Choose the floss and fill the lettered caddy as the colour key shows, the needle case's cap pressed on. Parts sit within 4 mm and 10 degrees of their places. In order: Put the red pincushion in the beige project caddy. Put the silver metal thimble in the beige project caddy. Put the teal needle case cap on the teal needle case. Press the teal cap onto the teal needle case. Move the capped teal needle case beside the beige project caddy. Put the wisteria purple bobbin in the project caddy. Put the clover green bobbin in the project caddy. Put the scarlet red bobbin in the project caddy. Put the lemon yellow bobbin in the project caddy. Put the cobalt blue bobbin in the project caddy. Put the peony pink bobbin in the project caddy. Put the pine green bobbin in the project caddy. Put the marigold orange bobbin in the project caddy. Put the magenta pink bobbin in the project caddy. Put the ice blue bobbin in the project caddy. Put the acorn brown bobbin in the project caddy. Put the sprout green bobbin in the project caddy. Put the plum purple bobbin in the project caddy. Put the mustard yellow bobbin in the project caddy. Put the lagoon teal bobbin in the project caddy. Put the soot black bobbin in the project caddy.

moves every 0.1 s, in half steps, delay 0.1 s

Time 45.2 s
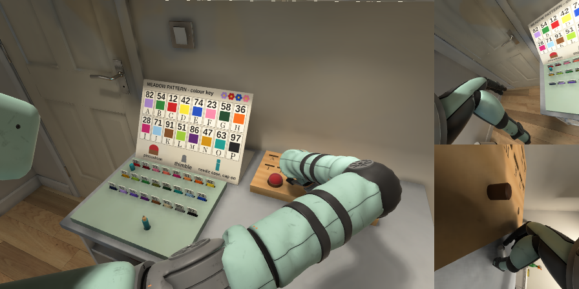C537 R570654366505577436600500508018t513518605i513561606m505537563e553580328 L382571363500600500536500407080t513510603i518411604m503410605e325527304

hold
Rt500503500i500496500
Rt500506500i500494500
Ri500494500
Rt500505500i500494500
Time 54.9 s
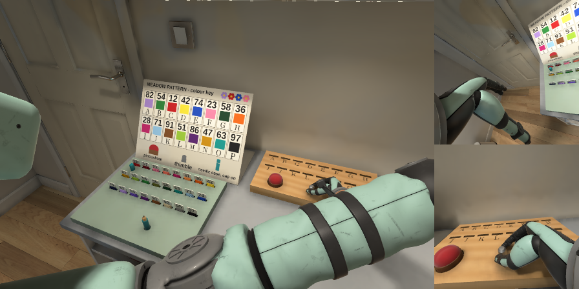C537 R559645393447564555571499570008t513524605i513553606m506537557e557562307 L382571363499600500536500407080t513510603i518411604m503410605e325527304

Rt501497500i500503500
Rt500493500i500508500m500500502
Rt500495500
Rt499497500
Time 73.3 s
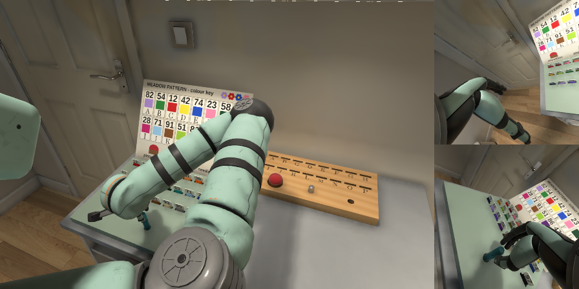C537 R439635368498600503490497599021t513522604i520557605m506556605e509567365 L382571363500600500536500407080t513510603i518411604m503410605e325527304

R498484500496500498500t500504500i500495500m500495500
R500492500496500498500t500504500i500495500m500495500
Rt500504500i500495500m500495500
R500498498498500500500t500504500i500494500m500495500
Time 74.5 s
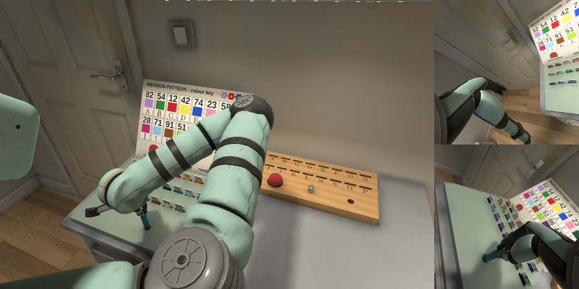C537 R439634368500600500490500599000t512534605i520542605m505541604e508565365 L382571363500600500536500407080t513510603i518411604m503410605e325527304

R502512498t501513496
Rt501513495
hold
hold
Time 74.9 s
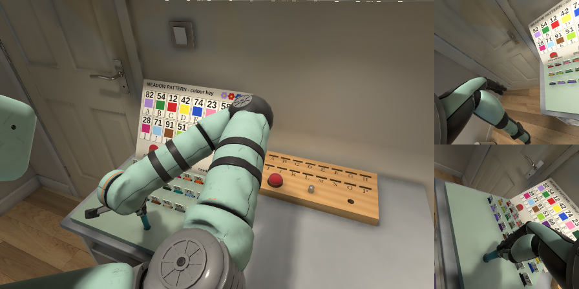C537 R438635368500600500490500599000t512535604i520541605m505539603e508565365 L382571363500600500536500407080t513510603i518411604m503410605e325527305

R502498498
R502488498
R502486498t501506497i500502500m500502500
Rt500494500i501510501m500511501
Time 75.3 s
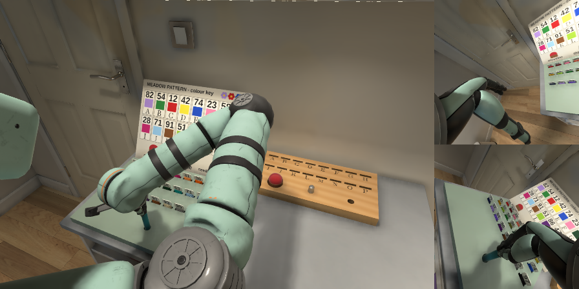C537 R439634368500600500490500599000t513535604i520540605m506540604e508564364 L382571364500600500536500407080t513510603i518411604m503410605e325527305

R500494496t500485500i501516501m500515501
Rt500485501i500515500m500512501
Ri500512500m500510501
Ri499505499
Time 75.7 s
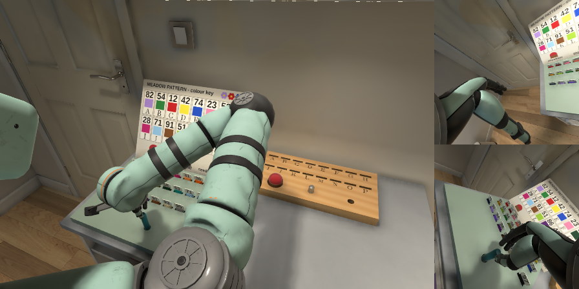C537 R439633368500600500490500599019t513523604i520555606m506554605e509564364 L382571363500600500536500407080t513510603i518411604m503410605e325527304

hold
hold
hold
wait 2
R500510498
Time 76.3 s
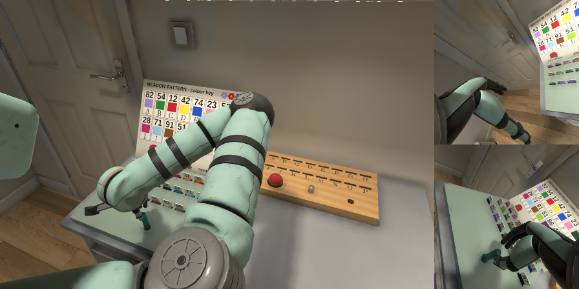C537 R439633368500600500490500599026t513520605i520558605m506559606e509564364 L382571363500600500536500407080t513510603i518411604m503410605e325527304

R500520498
R500520498
R500514498
R500510498
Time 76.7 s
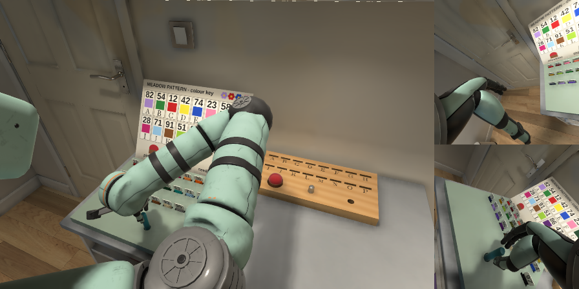C537 R439637368500600500490500599026t513520605i520558605m506559606e508566365 L382571363500600500536500407080t513510603i518411604m503410605e325527304

hold
R500500498
Rt500504500i500499501m500496500
Rt500506500i500497501m500494500
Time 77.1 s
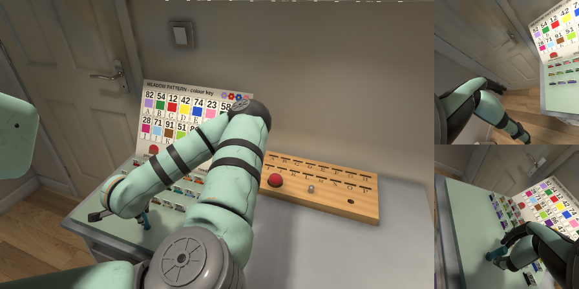C537 R439638368500600500490500599026t513520605i520558605m506559606e508568365 L382571363500600500536500407080t513510603i518411604m503410605e325527304

Rt500506500i500496500m500494499
Rt500505500i500494500m500494500
Rt500505500i500494500m500494500
Rt500505500i500494500m500495500
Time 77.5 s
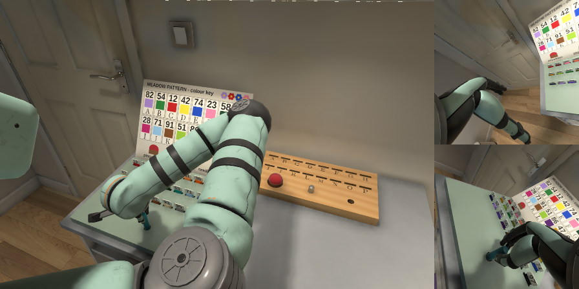C537 R439639368500600500490500599014t513526605i520554606m506552605e508568365 L382571363500600500536500407080t513510603i518411604m503410605e325527304

Rt500499500i500493500m500500499
Rt500504499i500498499m499497499
Rt500509497i500497498m499495498
Rt501512496i499497498
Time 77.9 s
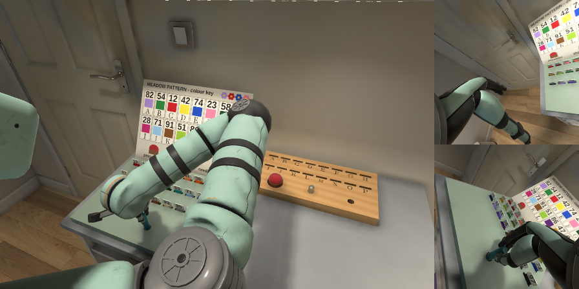C537 R439638368500600500490500599011t513526605i520549606m506550605e508568365 L382571363500600500536500407080t513510603i518411604m503410605e325527304

R500496496
R500488496t501510497i499495499m500495498
R500482498
R500484498
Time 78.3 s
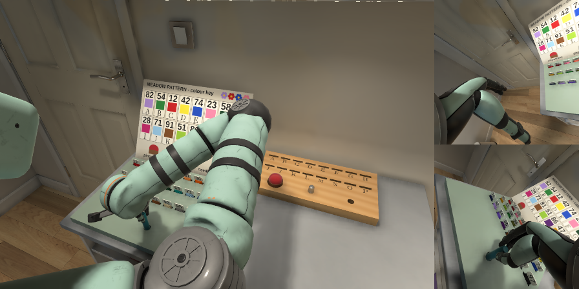C537 R439638368500600500490500599009t513528604i520550606m505549606e508567365 L382571363500600500536500407080t513510603i518411604m503410605e325527304

R500490498
hold
R500496498
hold
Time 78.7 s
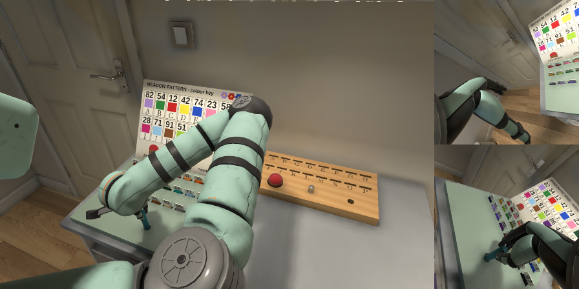C537 R438636368500600500490500599009t513528604i520550606m505549606e508566365 L382571363500600500536500407080t513510603i518411604m503410605e325527304

hold
R500484498
R502470498
R510458503500502500500
R521450510500504500500
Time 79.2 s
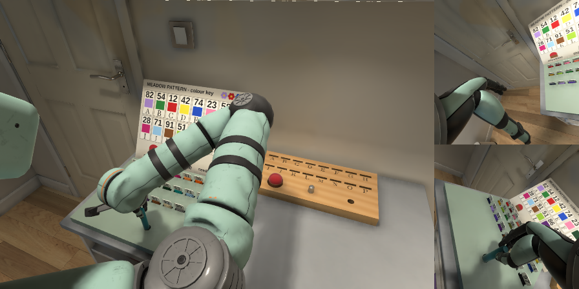C537 R439633368500600500490500599009t513528604i520550606m505549606e509563364 L382571363500600500536500407080t513510603i518411604m503410605e325527304

R546454523500510500500
R572464533500516500500
R590476534500522500500
R598486531500526498500t501511497i499494498m500494497
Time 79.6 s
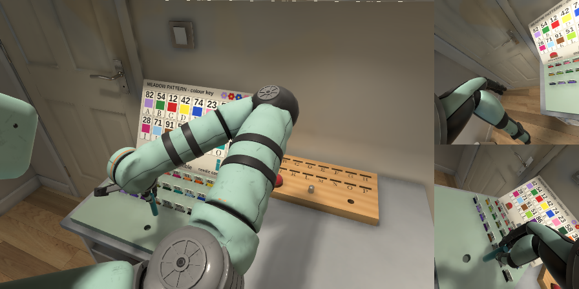C537 R448624373499600500497500600009t513528604i520550606m505549606e521558357 L382571363500600500536500407080t513510603i518411604m503410605e325527304

R600492527500528498500t501512496m500493496
R601496523500532498500t501513496i498493497m499493497
R601498519502534498500m499493497
R601498515502534498500
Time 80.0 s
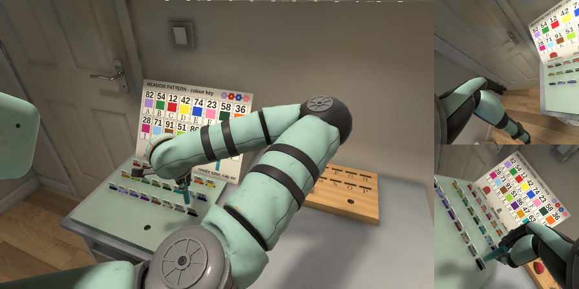C537 R473622380499600500521500598008t513528604i520549605m505549605e541559340 L382571363500600500536500407080t513510603i518411604m503410605e325527304

R599498513500536498500i499494498
R595496511500536498500
R594498507500536498500
R592498505500536498500
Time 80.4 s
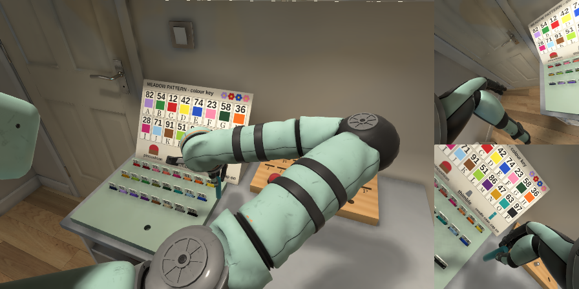C537 R492622383500600500543500590008t513528604i520549605m505549605e548559330 L382571363500600500536500407080t513510603i518411604m503410605e325527304

R590496504500536498500
R590496504500536498500
R590496502500536500500
R592498501500534500500
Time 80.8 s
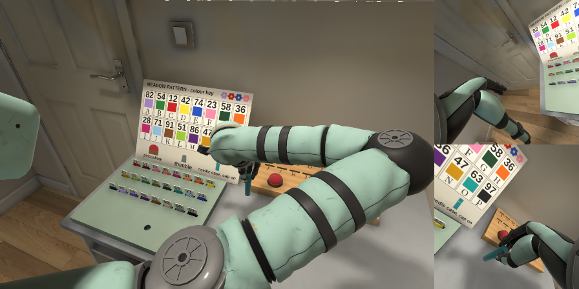C537 R515622384500600500569500573008t513528604i520549605m505549605e554560317 L382571363500600500536500407080t513510603i518411604m503410605e325527304

R592496499500534498500
R594496499500536498500
R596496499502536498500
R598496497500534498500
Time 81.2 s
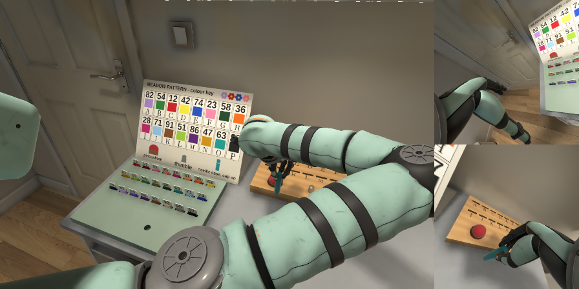C537 R534622384499600500584501555008t513528604i520549605m505549605e556559311 L382571363500600500536500407080t513510603i518411604m503410605e325527304

R601496495500534498500
R601496495500532498500e505508488
R601498495500530498500
R601500495500528498500
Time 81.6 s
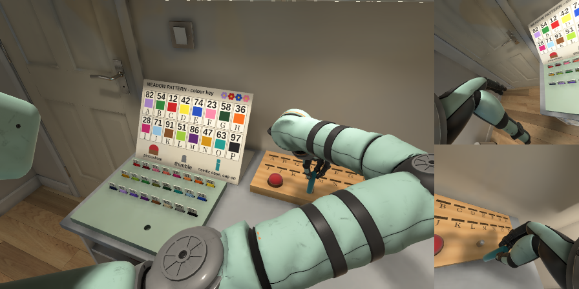C537 R556623383499600499595501532008t513528604i520549605m505549605e557560306 L382571363500600500536500407080t513510603i518411604m503410605e325527304

R595506493500524498500
R581510494502518498500
R563518494502512498500
R544524497500508498500
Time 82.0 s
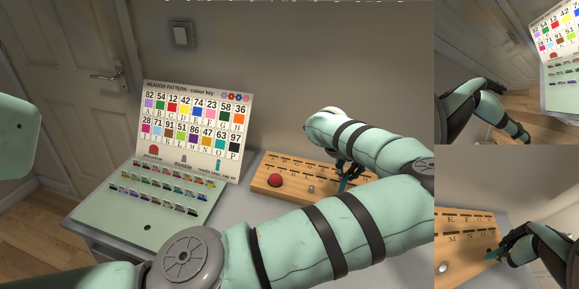C537 R577625382499600500599501514008t513528604i520549605m505549605e557560306 L382571363500600500536500407080t513510603i518411604m503410605e325527304

R524522498500504498500
R510516497
R502508498t501511497m500494497
Rt501509498i499495499m500495498
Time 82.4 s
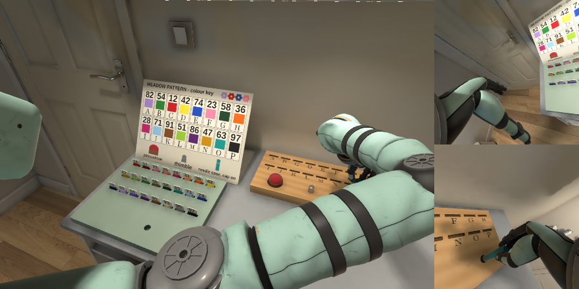C537 R584630382500600500600501510008t513528604i520549605m505549605e557561308 L382571363499600500536500407080t513510603i518411604m503410605e325527304

hold
Rt501510497
Ri499495498
hold
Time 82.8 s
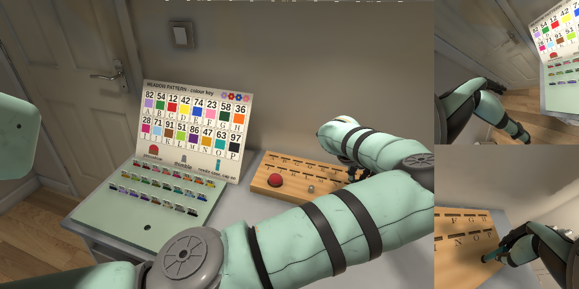C537 R584630382500600500600500510009t513528605i520549606m505549605e557561308 L382571363499600500536500407080t513510603i518411604m503410605e325527304

hold
hold
R496494498
hold
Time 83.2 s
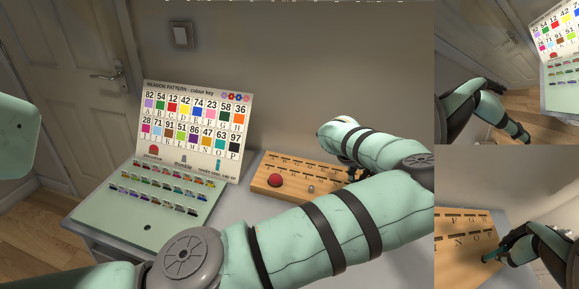C537 R584631382500600500600500510009t513528605i520549605m505549605e557561308 L382571363499600500536500407080t513510603i518411604m503410605e325527304

hold
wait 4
R498498496
R500502496
R500506496
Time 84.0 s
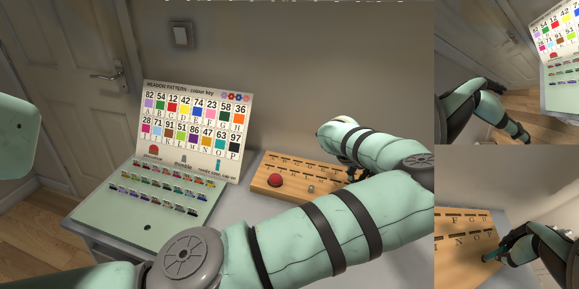C537 R584631382500600500600500510009t513528605i520549605m505549605e557561308 L382571363499600500536500407080t513510603i518411604m503410605e325527304

R498508496502500502500
R498506496
R498506498500500500500
R498506498
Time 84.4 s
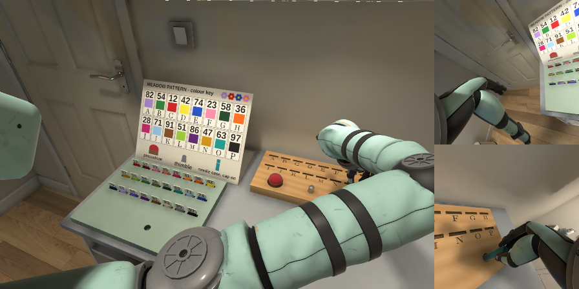C537 R584633381499600500600501510009t513528605i520549605m505549605e557561309 L382571363499600500536500407080t513510603i518411604m503410605e325527304

R498506498
R498506498
R500506498
R500506498
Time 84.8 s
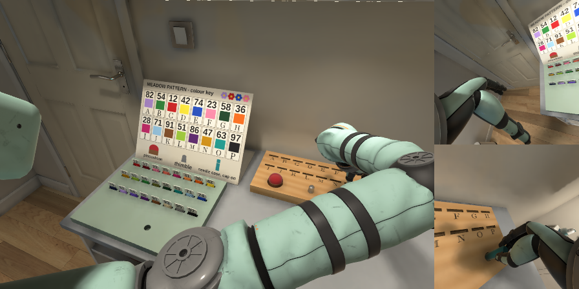C537 R584636382499600500600501510009t513528605i520549605m505549605e556561310 L382571363499600500536500407080t513510603i518411604m503410605e325527304

R498506498
R498504498
hold
hold
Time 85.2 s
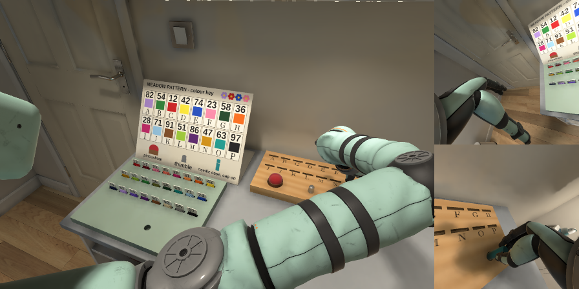C537 R584637382499600500600501510009t513528605i520549605m505549605e556562310 L382571363499600500536500407080t513510603i518411604m503410605e325527304

hold
Rt500505499i499498499m500497499
R498498498t501500500i500499500m500499500
Rt500499500i500501500m500501500
R498496498t500499500i500502500m500502500
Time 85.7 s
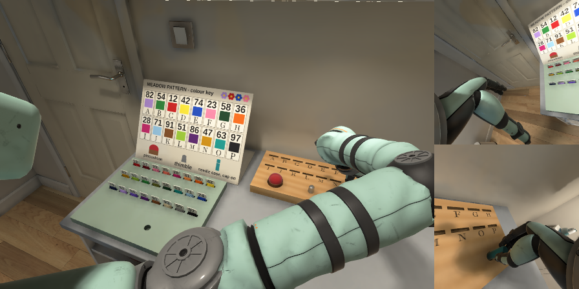C537 R584638382499600500600501510010t513526605i520550606m505549606e556562310 L382571363499600500536500407080t513510603i518411604m503410605e325527304

R498494498t500498500i500503500m500503500
R498490498t500498500i500503500m500503500
R498480498t500493500i500507500m500508500
R496470498t500495500
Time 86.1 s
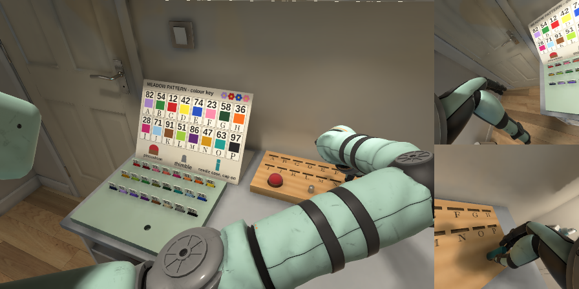C537 R584637382499600500600501510016t513524605i520553606m505552606e556562310 L382571363499600500536500407080t513510603i518411604m503410605e325527304

R480466499
R460466501500496500500t500505500i500496500m500496500
R431476507498492500500t500508498i500496499m500496499
R407488509498490502500t500505500i500497500m500497500
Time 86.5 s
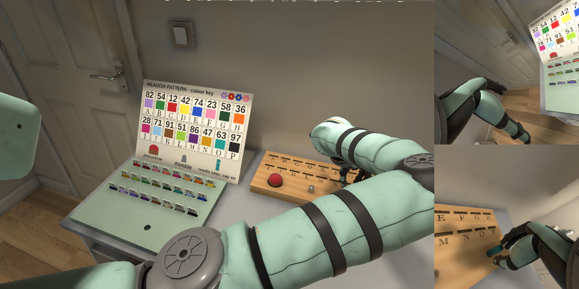C537 R578630382499600500599501512021t513522605i520556606m505556606e557561308 L382571363499600500536500407080t513510603i518411604m503410605e325527304

R397494511498486502500t500504499i500499499m500499499
R393496512496484504500t500506498i500497499m500497499
R391496512494484504500t500501500i500499500m500499500
R391498512494482506500t500503499i500498500m500498500
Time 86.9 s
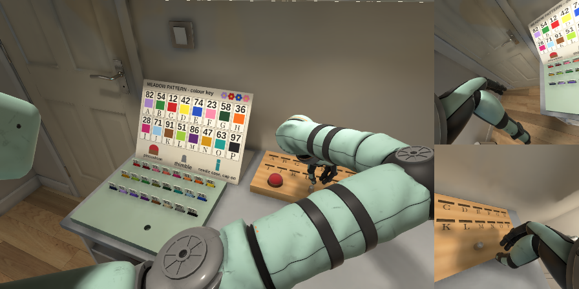C537 R555630385498600498597503522011t513529604i520553604m505553605e556561312 L382571363499600500536500407080t513510603i518411604m503410605e325527304

R391498512494480506500t500506498i499497499m500497499
R391496510494480506500t500497500i500500501m500500501
R391496510494480506500i500501501m500501501e474496558
R393496512494478506500t499494502e468494562
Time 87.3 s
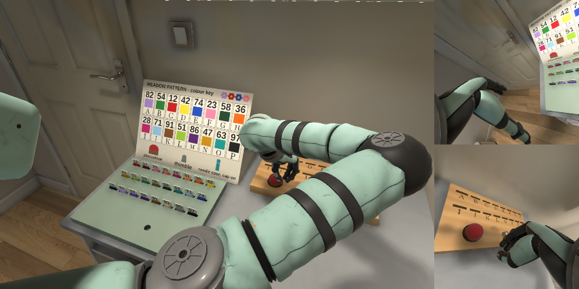C537 R532630388495600493593507536009t513530603i520552605m505552605e553561322 L382571363499600500536500407080t513510603i518411604m503410605e325527304

R393496512496478506500e466498562
R393498510498478506500e462500561
R391496510500476506500e456496561
R391496510500476506500
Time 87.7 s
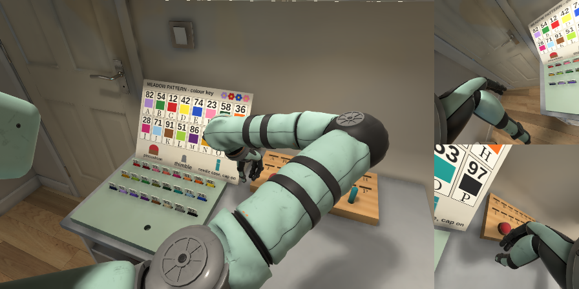C537 R505630392493599489584512553014t512526605i520553605m505553606e543560338 L382571363499600500536500407080t513510603i518411604m503410605e325527304

R393496510502478504500
R393496510504478502500
R391496510504476502500
R391496510506476502500
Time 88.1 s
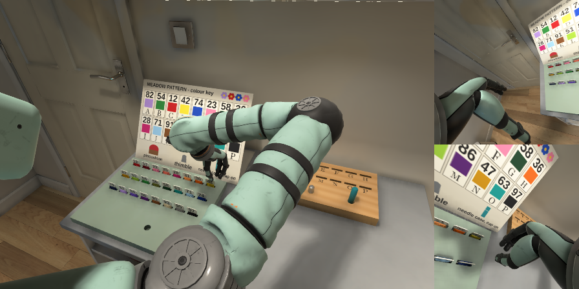C537 R484630394494599489575512566014t512526605i520553605m505553606e534560348 L382571363499600500536500407080t513510603i518411604m503410605e325527304

R393496508508478501500
R393496510508478499500
R393496510508478499500
R393496510508480499500
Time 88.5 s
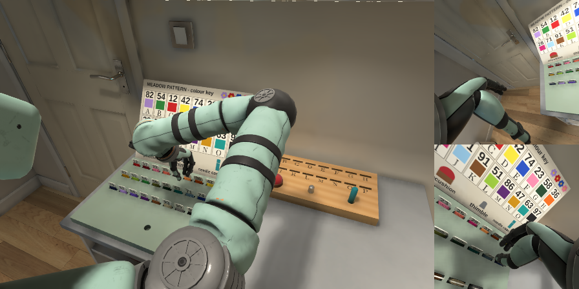C537 R457630398497600493561507579014t512526605i520553605m505553606e513560362 L382571363499600500536500407080t513510603i518411604m503410605e325527304

R393496508508480499500
R393498508508482499500
R393502510506484498500
R395506511506484500500
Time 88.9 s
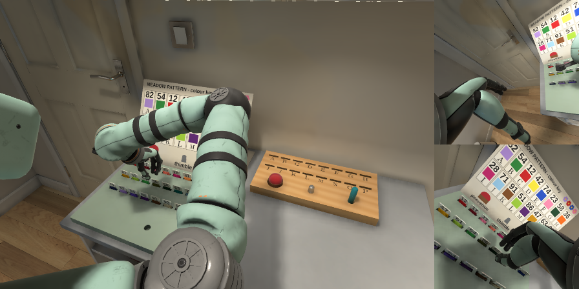C537 R437630400500600497551503586014t512526605i520553605m505553606e498562366 L382571363500600500536500407080t513510603i518411604m503410605e325527304

R403512511506486500500
R415520510504488500500
R437528506
R458534503502496502500
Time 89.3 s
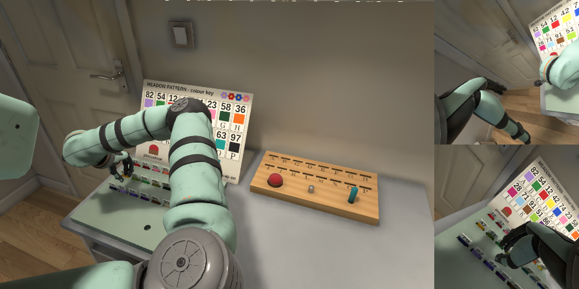C537 R416634403501600499542500591014t512526605i520553605m505553606e478567368 L382571363500600500536500407080t513510603i518411604m503410605e325527304

R478530502
R494522502
R502510500
hold
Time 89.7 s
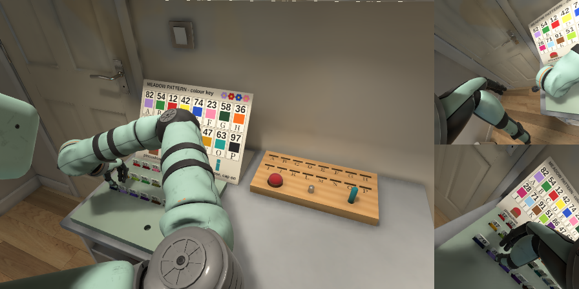C537 R411640403500600500541500591014t512526605i520553605m505553606e472573368 L382571363500600500536500407080t513510603i518411604m503410605e325527304

R502498498
hold
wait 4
R506498498
hold
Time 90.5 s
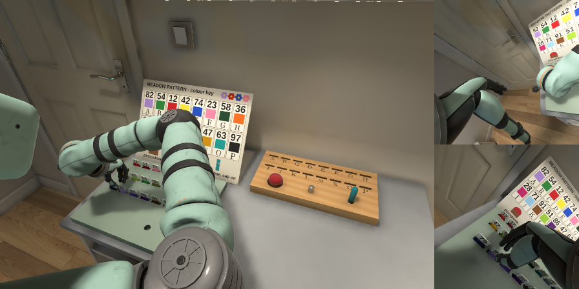C537 R411641403500600500541500591014t512526605i520553605m505553606e472573369 L382571363500600500536500407080t513510603i518411604m503410605e325527304

hold
hold
R504508500500498500500
R506518500t500504500i500497500m500497500
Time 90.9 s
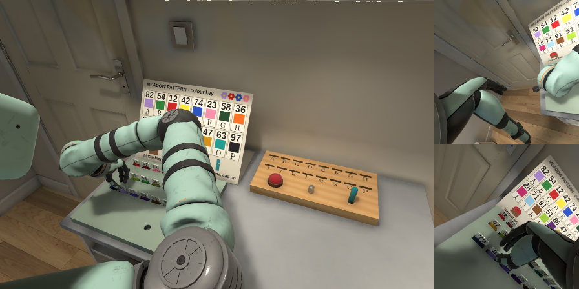C537 R412641403500600500541500591014t512526605i520553605m505553606e473574369 L382571363500600500536500407080t513510603i518411604m503410605e325527304

R506518498t500506500i500495500m500494500
R502512498t500506500i500494500
R500506498t500506500i500494500m500494500
R502502498t500505500i500494500m500494500
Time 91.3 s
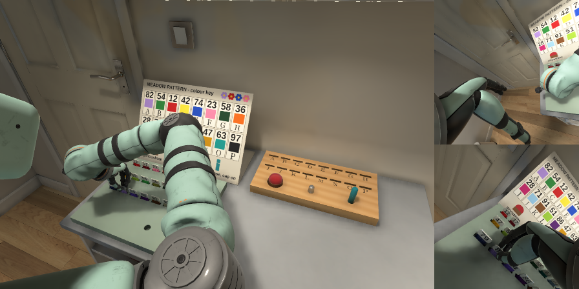C537 R413645404500600500540500591004t512531605i520548606m505547606e473576369 L382571363500600500536500407080t513510603i518411604m503410605e325527304

R502500498i500496499m500498499
Rt501507497i499496498m500497498
Rt502514494i498494497m499494496
R502496498t502519491i498492496m499491495
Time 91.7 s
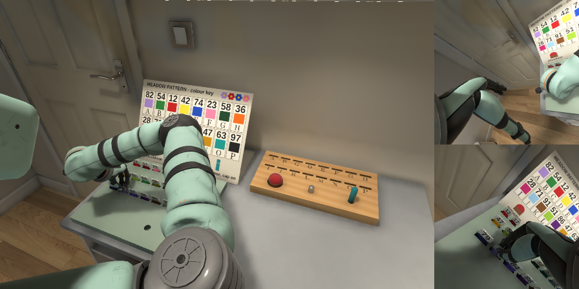C537 R413646404500600500540500591000t512534605i520544606m506545605e473576369 L382571363500600500536500407080t513510603i518411604m503410605e325527304

R502484498i498491496
R502470498
R500452496
R504436496
